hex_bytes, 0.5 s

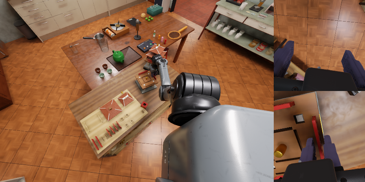R 163 844 664, 0 100 0, 90 0 43, 20. L -244 744 -510, 0 100 0, 18 0 98, 94. Base. Head -80 60. Camera 1772, 0 87 50, 100 0 0

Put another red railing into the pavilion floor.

7E37C46C1800800800CA6800800800800800800000800800800800800
